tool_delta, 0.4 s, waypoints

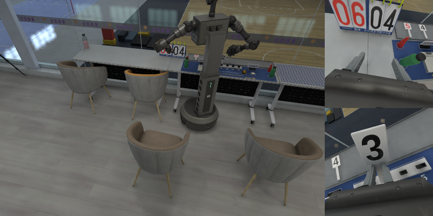R 915 1362 2586, 16 79 59, 92 10 -38, 19. L 117 1307 2569, 29 71 64, 91 0 -42, 78. Base. Camera 2269, 0 67 74, 100 0 0

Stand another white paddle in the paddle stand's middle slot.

R426510479504514479489 L500500500 B500500500
